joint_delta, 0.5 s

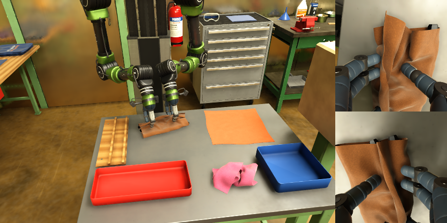R joints -43 -6 116 -15 -74 -158, 386 28 880, -1 -1 -100, -94 -35 2, 29, tips 0 -23 145, 12 23 147, -12 22 146. L joints -29 -23 130 -30 -81 -132, 342 133 879, -1 -1 -100, 94 35 -1, 29, tips 0 23 145, 12 -24 147, -12 -22 146. Torso joints 658. Base. Camera 1353 162 1560, -84 -4 -54, -3 100 -4

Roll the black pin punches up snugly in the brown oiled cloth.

R489477524504473508501t500499500i500500500m500501500 L473488514509465518499t500500500i500501500m500500500 B500500500
